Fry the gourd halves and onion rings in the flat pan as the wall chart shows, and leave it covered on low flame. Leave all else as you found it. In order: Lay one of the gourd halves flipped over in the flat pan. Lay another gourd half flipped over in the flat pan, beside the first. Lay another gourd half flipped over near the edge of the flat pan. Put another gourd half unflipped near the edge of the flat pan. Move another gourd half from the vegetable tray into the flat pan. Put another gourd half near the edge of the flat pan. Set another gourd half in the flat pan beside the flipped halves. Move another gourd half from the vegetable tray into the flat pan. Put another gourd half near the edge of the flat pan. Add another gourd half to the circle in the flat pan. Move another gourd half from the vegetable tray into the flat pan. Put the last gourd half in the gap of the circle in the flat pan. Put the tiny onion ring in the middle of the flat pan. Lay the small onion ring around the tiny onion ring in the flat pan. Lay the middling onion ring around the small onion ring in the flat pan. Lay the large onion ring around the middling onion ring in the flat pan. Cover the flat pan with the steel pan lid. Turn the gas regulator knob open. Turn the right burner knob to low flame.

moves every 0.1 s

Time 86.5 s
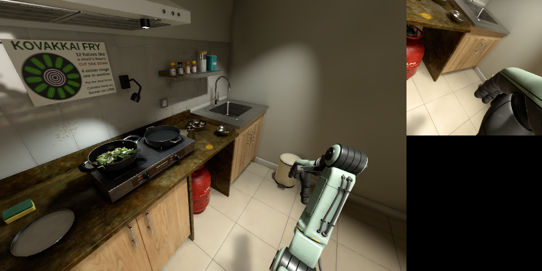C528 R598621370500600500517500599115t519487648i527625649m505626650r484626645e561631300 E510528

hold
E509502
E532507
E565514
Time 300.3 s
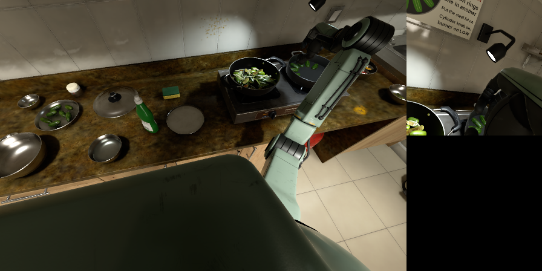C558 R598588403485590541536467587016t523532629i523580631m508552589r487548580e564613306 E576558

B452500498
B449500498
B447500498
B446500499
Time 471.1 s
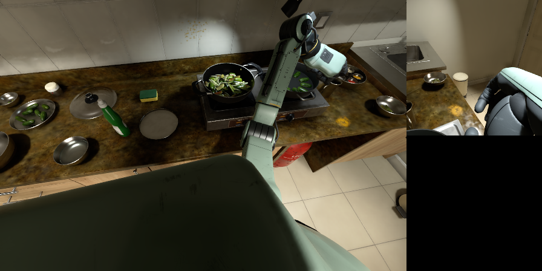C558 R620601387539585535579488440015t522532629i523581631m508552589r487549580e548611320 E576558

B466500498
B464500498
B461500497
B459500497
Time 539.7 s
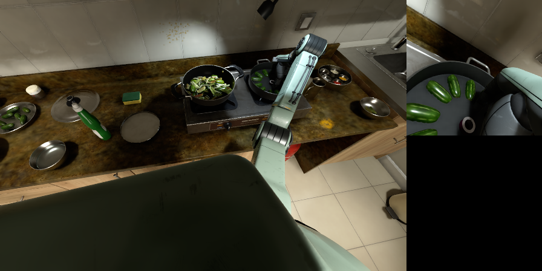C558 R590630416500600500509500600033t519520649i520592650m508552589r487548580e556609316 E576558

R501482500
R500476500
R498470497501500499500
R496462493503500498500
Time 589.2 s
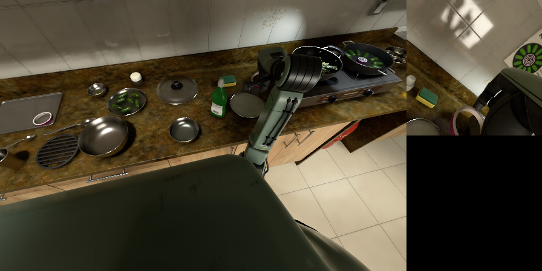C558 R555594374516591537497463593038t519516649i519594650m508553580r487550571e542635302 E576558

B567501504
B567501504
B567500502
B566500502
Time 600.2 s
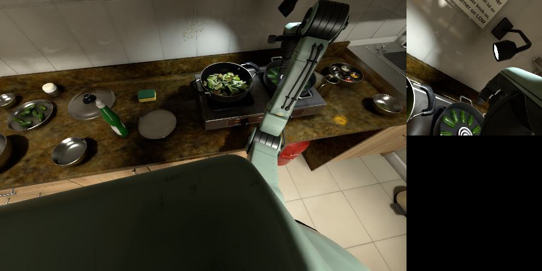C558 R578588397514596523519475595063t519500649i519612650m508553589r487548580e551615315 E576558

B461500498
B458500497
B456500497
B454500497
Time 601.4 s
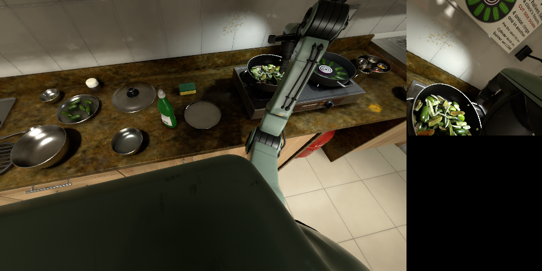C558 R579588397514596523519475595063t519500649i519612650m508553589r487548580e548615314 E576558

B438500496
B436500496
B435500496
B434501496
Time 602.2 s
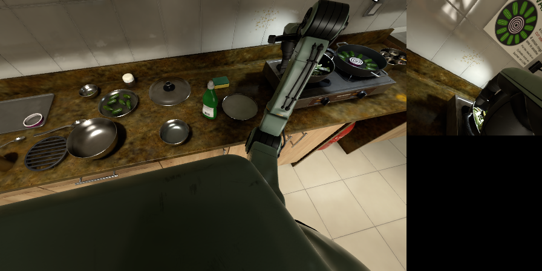C558 R578588397514596523518475595063t519500649i519612650m508553589r487548580e551615315 E576558

B432500496
B432500496
B432501495
B432501495
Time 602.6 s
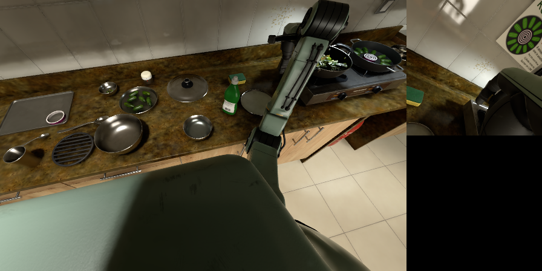C558 R579588397514596523519475595063t519500649i519612650m508553589r487548580e551615315 E576558

B433500498
B434500498
B435500496
B435500496
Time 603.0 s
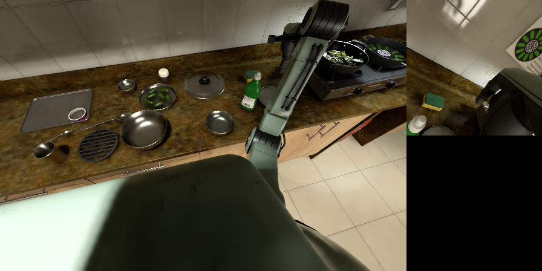C558 R579588396514596523519475595063t519500649i519612650m508553589r487548580e552615315 E576558

B436500496
B437500496
B438500496
B440500496
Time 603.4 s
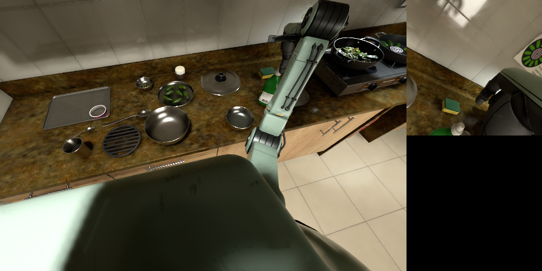C558 R579588397514596523519474595063t519500649i519612650m508553589r487548580e552615315 E576558

B442501496
R501500500 B443501496
B445500498
B447500499
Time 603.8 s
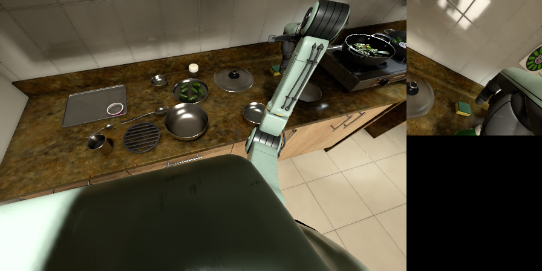C557 R579588397514596523519474595063t519500649i519612650m508553589r487548580e551615315 E576558

B450500498
B452500497
B453500497
B455500497
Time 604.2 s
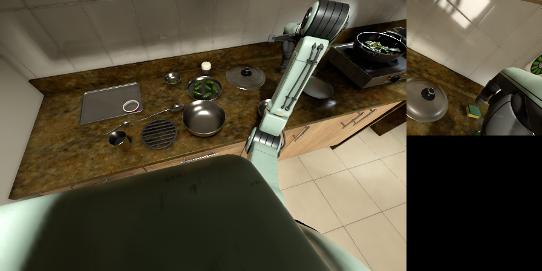C558 R579588397514596523519475595063t519500649i519612650m508553589r487548580e551615315 E576558

B458500497
B461500497
B464500498
B467500498
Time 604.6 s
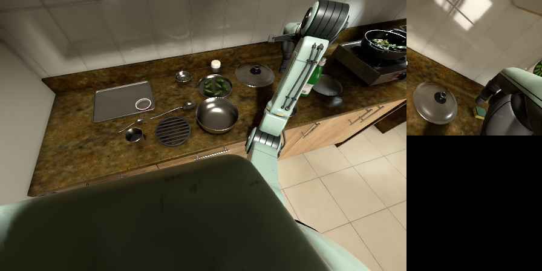C558 R579588397514596523519474595063t519500649i519612650m508553589r487548580e552615315 E576558

B469500498
B472500498
B475500498
B478500499
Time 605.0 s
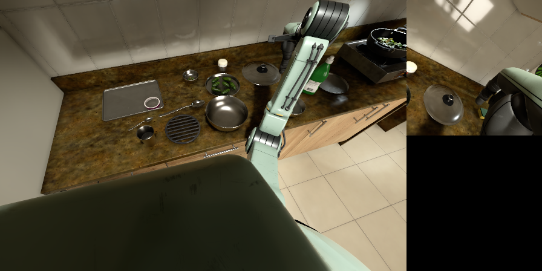C557 R579588397514596523519474595063t519500649i519612650m508553589r487548580e552615315 E576558

B481500499
B484500499
B487500499
B490500500
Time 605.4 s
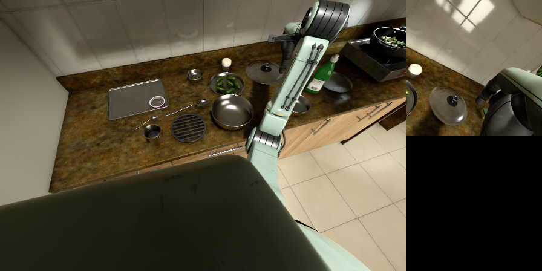C558 R579588397514596523519474595063t519500649i519612650m508553589r487548580e552615315 E576558

B493500500
hold
hold
hold
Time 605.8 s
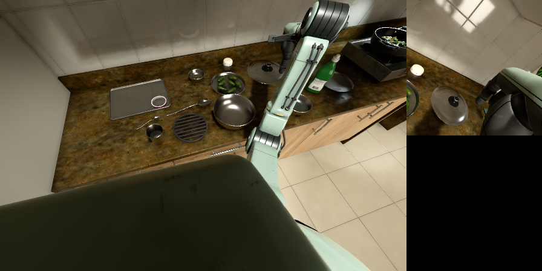C558 R579588397514596523519474595063t519500649i519612650m508553589r487548580e552615315 E576558

hold
hold
hold
R481508502499502501500
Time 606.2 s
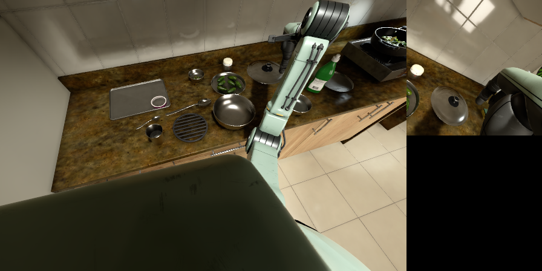C558 R579588397514596523519475595063t519500649i519612650m508553589r487548580e552615315 E576558

R462516505498504502500
R448522507497505502500
R441524507497505502500
R440525506497505503500
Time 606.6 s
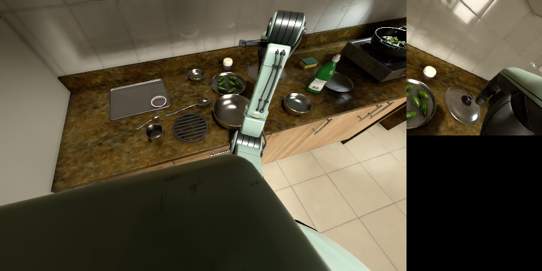C558 R558597399512597519526479594063t519500649i519612650m508553589r487548580e536621316 E576558

R442525506497505503500
R442525506497505503500
R441525506497506502500
R441524506497506502500
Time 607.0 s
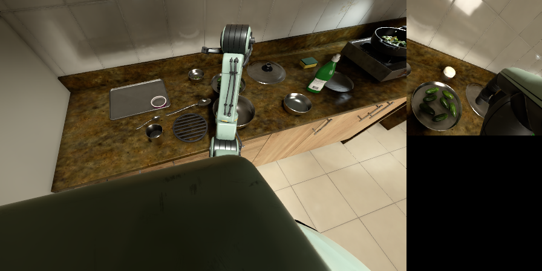C558 R532608401510599514535484592063t519500649i519612650m508553589r487548580e518627315 E576558

R441525506497505503500
R441525505497505503500
R442525505497505502500
R441525504497505502500
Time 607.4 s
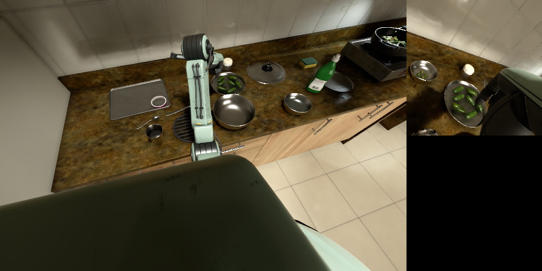C558 R506619404507599508543490590063t519500649i519612650m508553589r487548580e502629312 E576558

R441526504498506502500
R442526503498506502500
R442525503498505503500
R441525503498505503500
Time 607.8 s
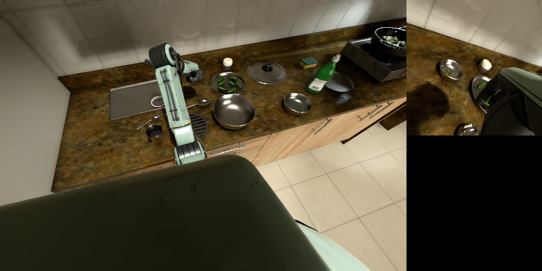C558 R479631405504600504551494586063t519500649i519612650m508553589r487548580e488628310 E576558

R441525502498505502500
R442525502499505502500
R444525502499505502500
R452522500499504502500
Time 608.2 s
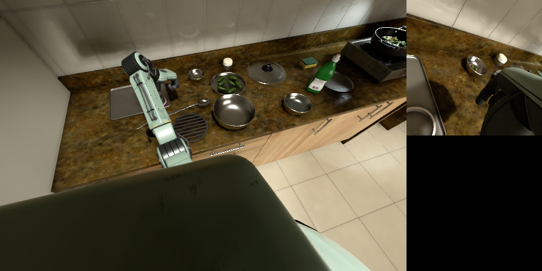C558 R454642406502600501558498581063t519500649i519612650m508553589r487548580e475622309 E576558

R463516500500503502500
R480508500500502502500
hold
R501500500
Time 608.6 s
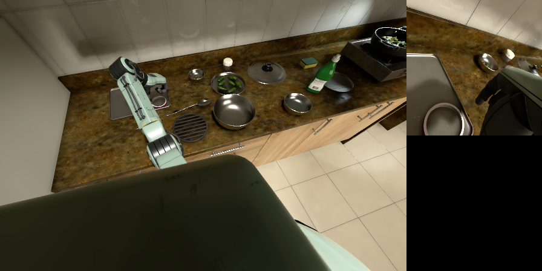C558 R443647406500600500561500579063t519500649i519612650m508553589r487548580e470618309 E576558

hold
hold
hold
R493515508
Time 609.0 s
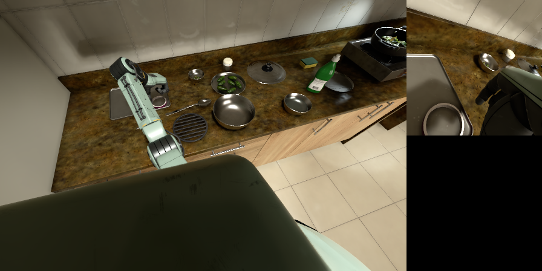C558 R443647406500600500561500580063t519500649i519612650m508553589r487548580e470618309 E576558

R487529514
R488529512
R493523507
R497516503
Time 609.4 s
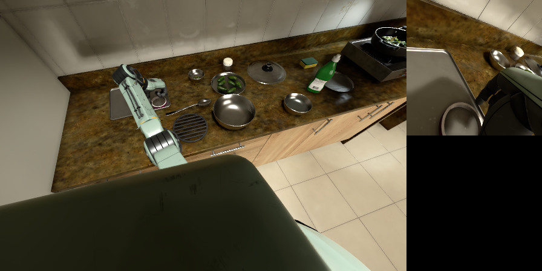C558 R439659410500600499561500580063t519500649i519612650m508553589r487548580e469614311 E576558

R499511501
R500506500
R500503500
hold
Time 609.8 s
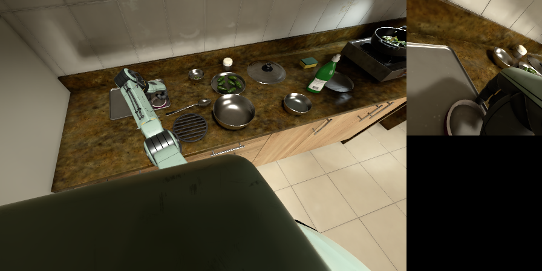C558 R439662411500600500561500580063t519500649i519612650m508553589r487548580e468614311 E576558

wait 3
Rt500503500i500496500
Rt500505500i500494500
Ri500494500
Rt500505500i500494500
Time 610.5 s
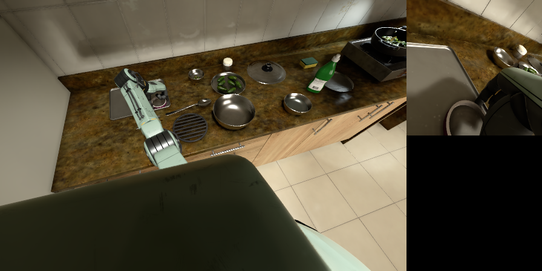C558 R439662411500600500561500580057t519504649i519606650m508553589r487548580e468615311 E576558

Rt500501500i500499500
Rt500503500i500496500m500500499r500500499
Rt500505501i501494501m500500496r500500496
Rt500506500
R500497500t500506500i501494500m500500496r500500496
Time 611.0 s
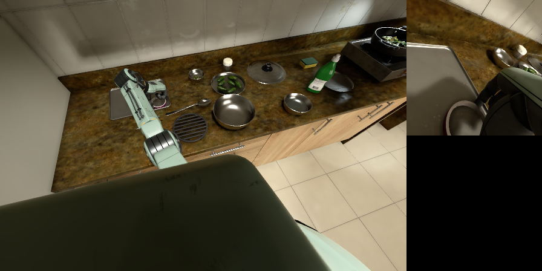C558 R439662411500600500561500580054t519505649i520605650m508553586r487549576e468615311 E576558

R500492500m500500496r500500497
R500485500m500500496r500501497
R500479499m500500497r500501497
R506473498
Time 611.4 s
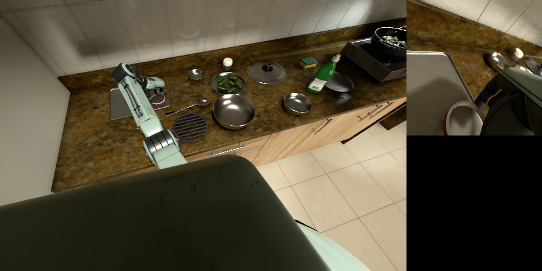C558 R439654411500600500560500580054t519505649i520604650m508553581r487549572e468614311 E576558

R515467495501499499500
R526469492502498498500
R535475489503498497500
R542480488503498497500
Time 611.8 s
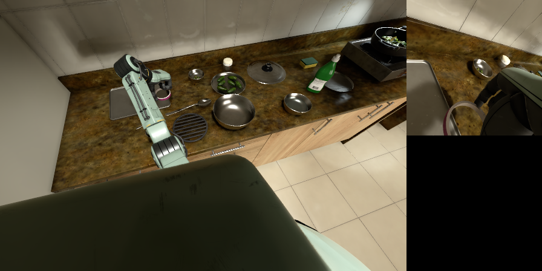C558 R451642407503600505558495581053t519506649i520603650m508553581r487550572e473620309 E576558

R545481487503497497500
R547480486503497497500
R548479485503497497500
R548479486503497497500
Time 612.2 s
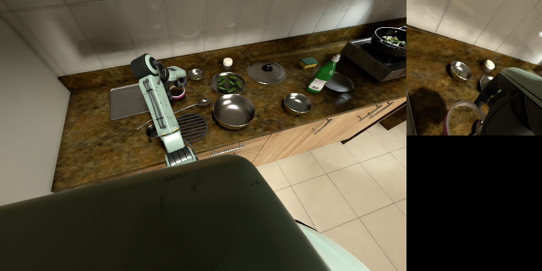C558 R472633401506599510554488583053t519506649i520603650m508553581r487550572e482630305 E576558

R548479485503497496500
R548479485504497496500
R547479485504497497500
R547479485504497497500t501505500m500500499r500501499
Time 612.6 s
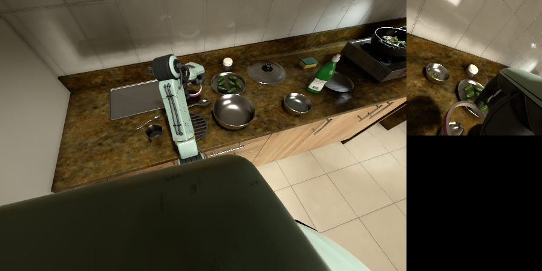C558 R493623395509598517549480585053t519506649i520603650m508553581r487550572e492636303 E576558

R547479484503498497500
R547479484503498497500
R547479484504497497500
R547479484504497498500
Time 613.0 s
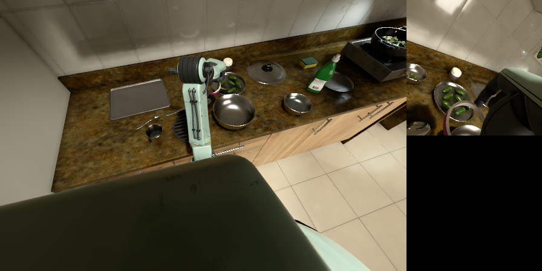C558 R513614388512596524544473586053t520506648i520603650m508553580r487551571e503639302 E576558

R547479484504497498500
R546479485504498497500
R546479484504498497500
R546478483504497498500
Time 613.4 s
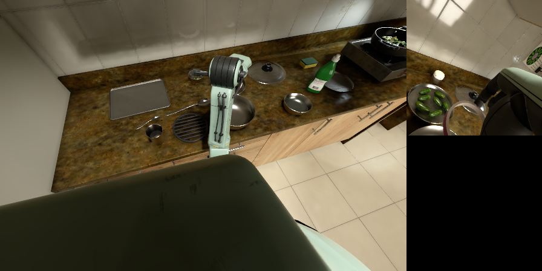C558 R534604382514594531539466586053t520506648i520603650m508553580r487551571e515640302 E576558

R547478483504497498500
R545479484504498498500
R540481485504498498500
R530485488
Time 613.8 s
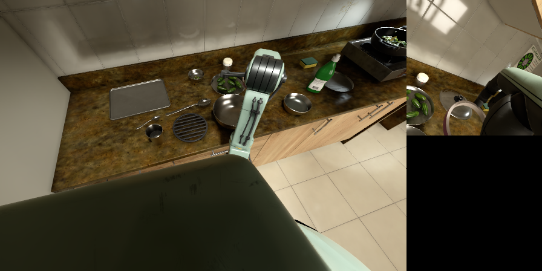C558 R551596376515592537535460585053t520506648i520603650m508553580r487551571e530637303 E576558

R516493494501500499500
R504498499
hold
hold
